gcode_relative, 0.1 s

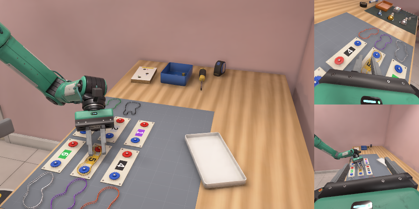R 645 -190 318, 4 99 -12, 98 -2 21, 110. L 615 124 33, 46 -68 -58, -83 -56 0, 26. Camera 1017 -406 546, -33 81 -49, 92 38 1

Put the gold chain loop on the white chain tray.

T2 G91 G1 X0.8 Y-0.7 Z-2.1
